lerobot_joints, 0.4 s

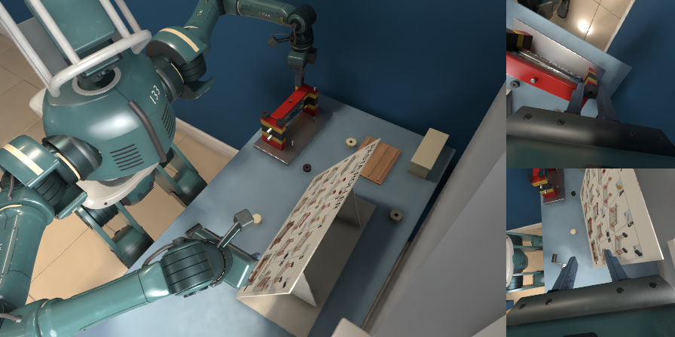R joints 102 45 -87 97 -56 75 -40, 458 -90 278, -7 57 -82, 100 5 -5, 50. L joints 96 120 -92 120 -91 94 -166, 215 524 141, 0 0 -100, -23 97 0, 24. Torso joints 329. Base. Camera 695 -306 950, -39 46 -80, 81 58 -7
{"right_j1.pos": 101.7, "right_j2.pos": 44.6, "right_j3.pos": -86.8, "right_j4.pos": 96.7, "right_j5.pos": -56.2, "right_j6.pos": 74.9, "right_j7.pos": -39.6, "right_grip.pos": 46, "left_j1.pos": 95.7, "left_j2.pos": 119.6, "left_j3.pos": -92.3, "left_j4.pos": 120.5, "left_j5.pos": -91.1, "left_j6.pos": 93.9, "left_j7.pos": -165.6, "left_grip.pos": 22, "t1.pos": 329.0, "forward.pos": 0.0, "left.pos": 0.0, "turn_left.pos": 0.0}

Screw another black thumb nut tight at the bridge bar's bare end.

{"right_j1.pos": 101.7, "right_j2.pos": 44.5, "right_j3.pos": -86.8, "right_j4.pos": 96.7, "right_j5.pos": -56.2, "right_j6.pos": 75.0, "right_j7.pos": -39.5, "right_grip.pos": 46, "left_j1.pos": 96.2, "left_j2.pos": 119.5, "left_j3.pos": -92.1, "left_j4.pos": 120.4, "left_j5.pos": -91.0, "left_j6.pos": 94.5, "left_j7.pos": -134.3, "left_grip.pos": 35, "t1.pos": 328.5, "forward.pos": -0.1, "left.pos": -0.2, "turn_left.pos": 0.0}
